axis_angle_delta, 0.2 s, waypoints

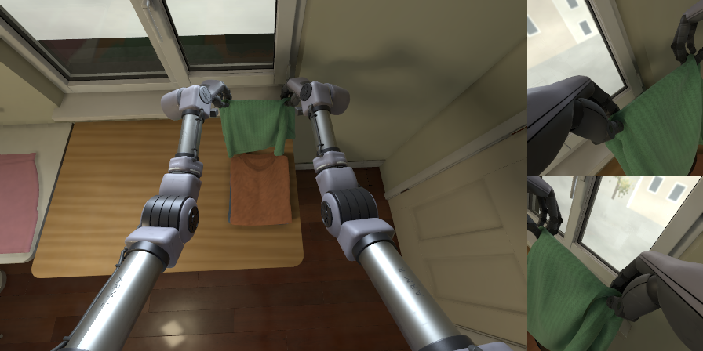R 750 -101 380, 17 28 -95, 90 34 26, 1, tips 16 44 122, 22 60 126, 5 60 126, -12 58 120, -29 53 109. L 751 109 380, 17 -29 -94, -92 30 -26, 1, tips 16 -44 123, 22 -60 126, 5 -60 126, -12 -57 120, -29 -51 109. Base. Camera 216 -2 1045, 36 -1 -93, -4 -100 0

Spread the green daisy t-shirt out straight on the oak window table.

right position: 0.0 0.0 -0.4; rotation: -0.44 -0.30 0.85 4.7; gripper: 0.0; thumb: 0.3 2.5 -1.3; index: -0.2 -2.2 -0.9; middle: 0.0 -1.1 -0.4; ring: 0.0 -0.1 -0.1; little: 0.0 0.0 0.0
left position: 0.0 0.0 -0.4; rotation: 0.60 -0.52 -0.61 0.3; gripper: 0.0; thumb: 0.4 -2.8 -1.5; index: -0.2 2.2 -0.9; middle: 0.0 1.3 -0.6; ring: 0.0 0.1 -0.1; little: 0.0 0.0 0.0
base: 0.0 0.0 0.0
